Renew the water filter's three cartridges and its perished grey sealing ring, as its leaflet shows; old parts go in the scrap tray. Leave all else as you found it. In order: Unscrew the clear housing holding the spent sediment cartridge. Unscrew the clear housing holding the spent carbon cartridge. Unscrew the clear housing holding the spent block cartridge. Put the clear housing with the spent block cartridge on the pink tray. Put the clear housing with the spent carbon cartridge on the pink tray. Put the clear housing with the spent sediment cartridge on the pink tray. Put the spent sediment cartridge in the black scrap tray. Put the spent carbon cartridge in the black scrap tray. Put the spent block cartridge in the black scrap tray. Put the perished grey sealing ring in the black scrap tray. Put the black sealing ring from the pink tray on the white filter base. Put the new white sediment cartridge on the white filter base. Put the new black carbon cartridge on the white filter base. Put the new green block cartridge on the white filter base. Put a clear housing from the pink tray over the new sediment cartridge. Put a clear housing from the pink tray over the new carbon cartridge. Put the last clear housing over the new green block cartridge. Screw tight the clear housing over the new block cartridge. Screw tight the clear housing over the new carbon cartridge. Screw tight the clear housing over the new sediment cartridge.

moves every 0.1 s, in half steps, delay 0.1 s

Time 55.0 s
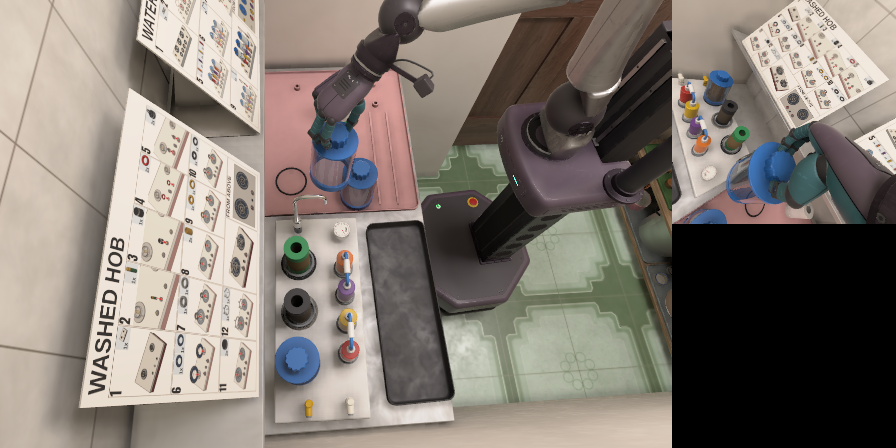C567 R504669371493600500420495440040t514518624i524573625m506574626r490543556l478542551e612595396

R513558625
R511560623500504496500
R511564619
R513570615500504496500
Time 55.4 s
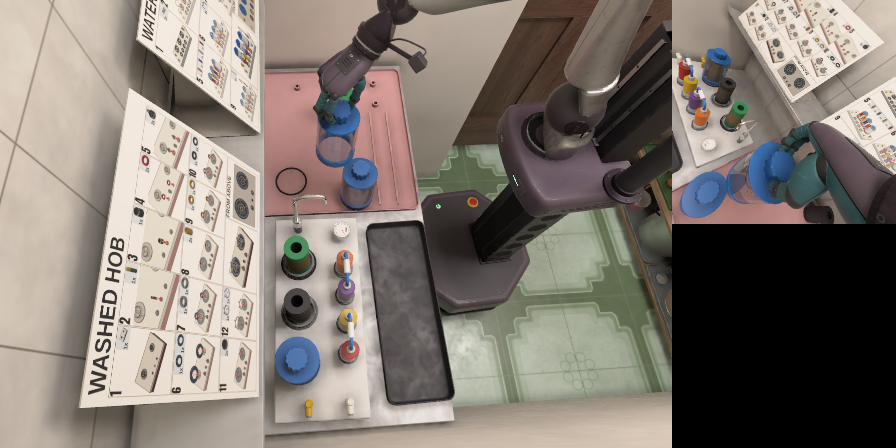C567 R506681395495600500419496442040t514518624i524573625m506574626r490543556l478542551e609596401

R520580605500504496500
R528590595500504496500t504529492
R537602576500504496500
R546610558500504496500e465518533
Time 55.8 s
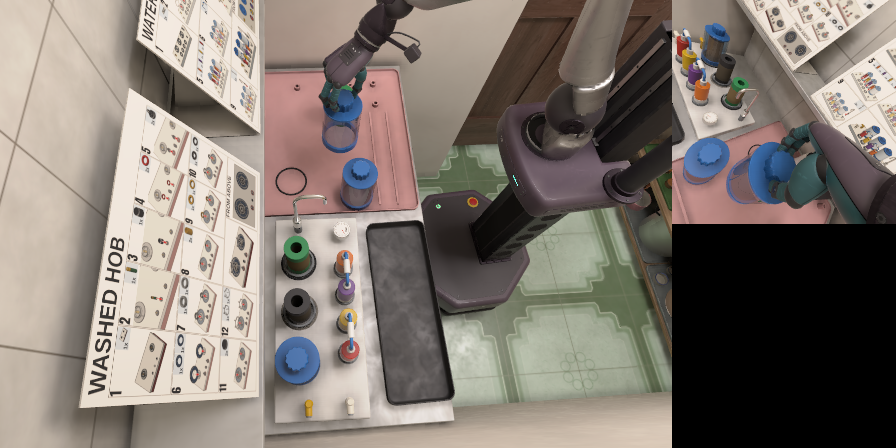C567 R510696411498600500417498444040t515518624i524573625m506574626r490543556l478542551e604598408

R548616538500504496500e463520532
R549620524e460524538
R537616514500502498500e456530544
R528608507
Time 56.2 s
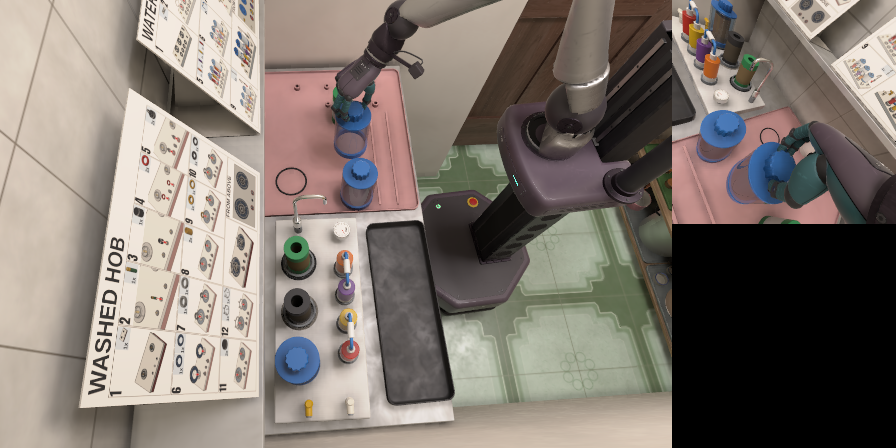C567 R518717417500600500416500445040t516518624i524573625m506574626r490543556l478542551e597602414

R514588503
R508564500
R504536498
hold
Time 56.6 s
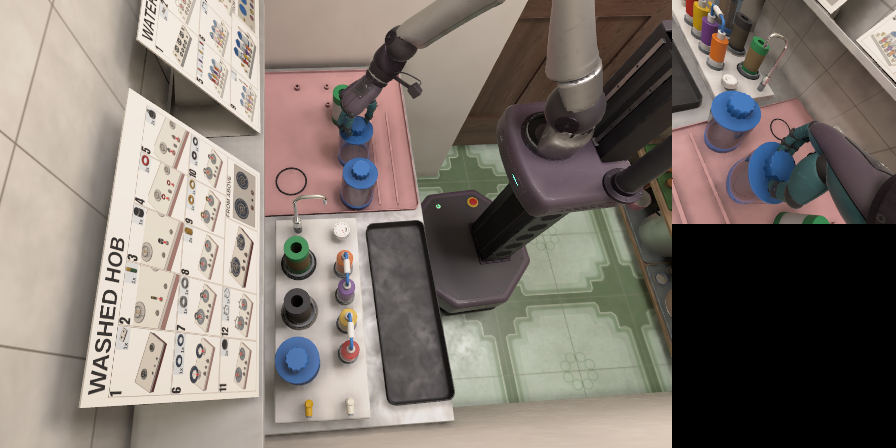C567 R519729417500600500416500445040t516518624i524573625m506574626r490543556l478542551e591607420

hold
R502498500
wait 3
Rt501529492i498485496
R502500498
hold
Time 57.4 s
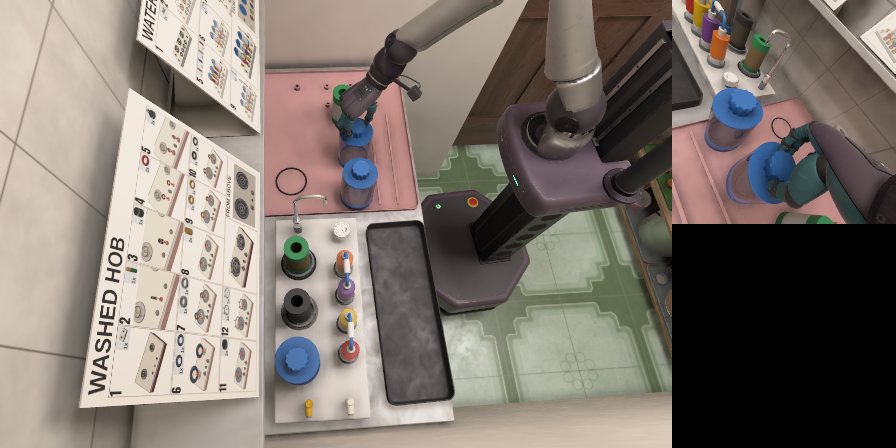C567 R519730417500600500416500445040t515518624i524573625m506574626r490543556l478542551e590608421

hold
hold
R502498500t501524495i498488498m500488497
R502492500t500509499i499496499m500495499
R502468500t500499500i500501500m500501500
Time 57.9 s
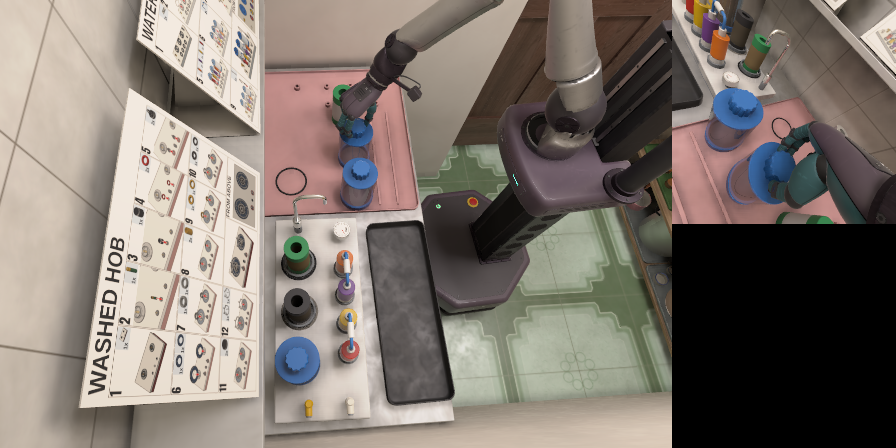C567 R519730417500600500416500445041t515517624i523573625m506574626r490543556l478542551e590608421

R500438496500502500500t500497500i500503500m500503500
R497410474500506500500t500496500i500505500m500505500
R490402446500514500500t500486499i500516500m500515499r500500503l500499501
R484412413500520500500t500486500i500515500m500515499r500500504l501498505
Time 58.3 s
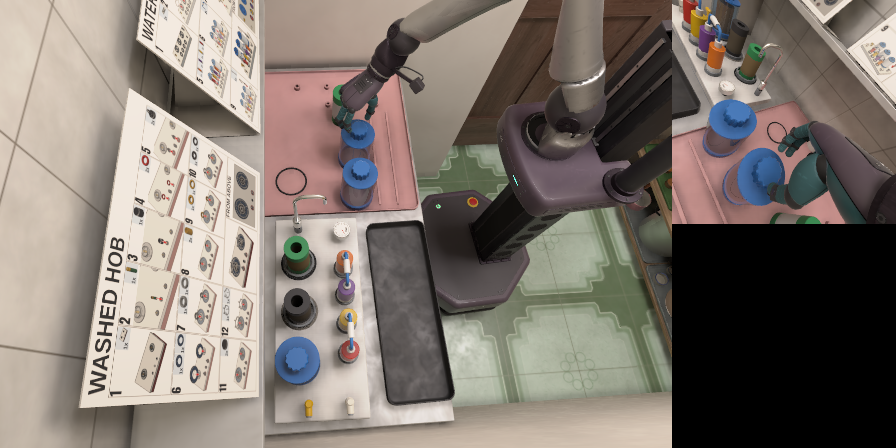C567 R519720415500600500415500447049t515514624i523577625m506578626r490543556l478542551e595604416

R478428393500526500500t500491500r500499503l500498504
R475440379500530500500m500503500r500498506l501498504
R475448375500532500500l500499505
R473452375500532500500r500500503
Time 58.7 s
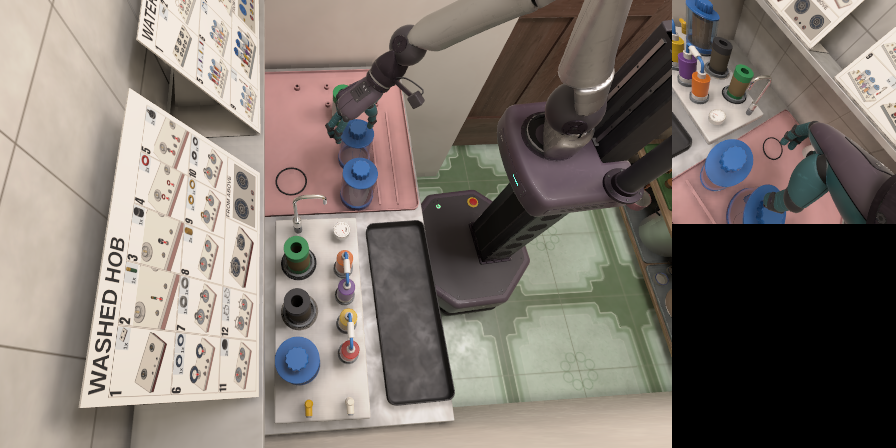C567 R514707394501600500407501463073t515502624i523590625m506591625r490541563l479539557e604597400

R475456375500532500500r500500502
R473458375500532500500e515500419
R475458375498532502500e513504420
R475458379498532502500r500499501e511508418
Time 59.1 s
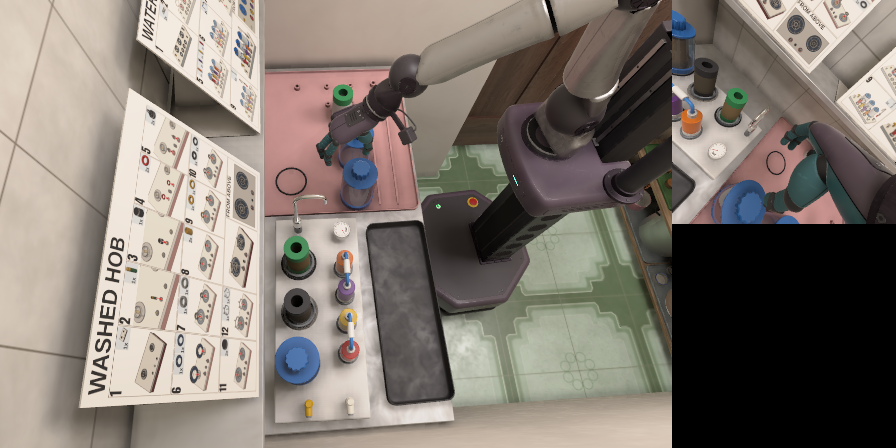C567 R510701375501600501402501478073t515502624i523590625m506591625r490541565l478539559e607597389

R477460387500530502500
R483470415500522502500
hold
hold
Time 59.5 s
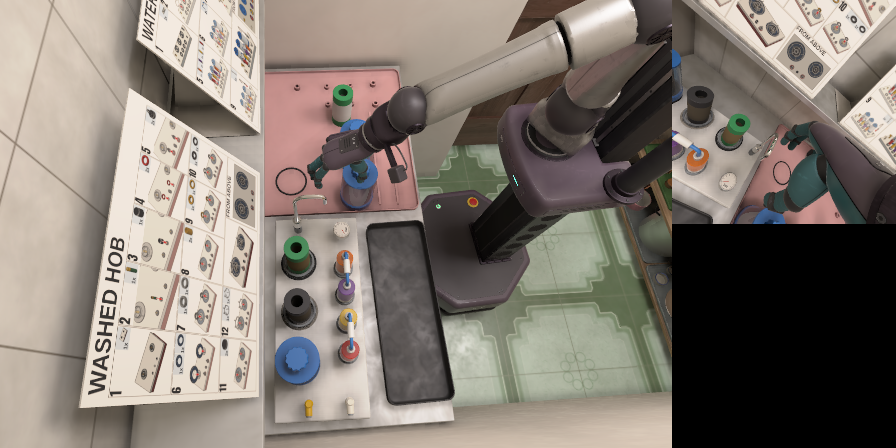C567 R506695356500600500400500494073t515502624i523590625m506591625r490540566l478539559e609599374

hold
R502500502
hold
B500503500
